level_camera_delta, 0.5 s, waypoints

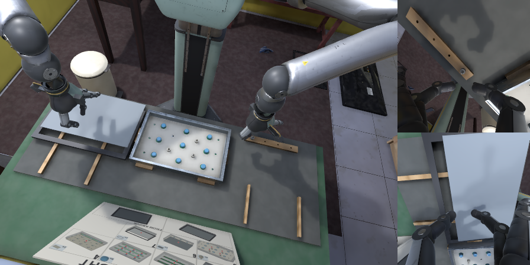R -326 662 387, 0 100 0, 21 0 98, 28, tips 0 -24 145, 23 101 131, 0 22 147, -23 101 131. L 278 695 382, 15 99 9, -85 17 -50, 27, tips 0 23 129, 23 -102 129, 0 -22 131, -23 -103 129. Base. Camera 1608, 9 88 47, 99 -11 0

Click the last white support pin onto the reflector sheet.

R500500499500500500500t500500500i500503498m500500500r500503497 L509507502500504499499t500500499i500500500m500500500r500500500 B500500500
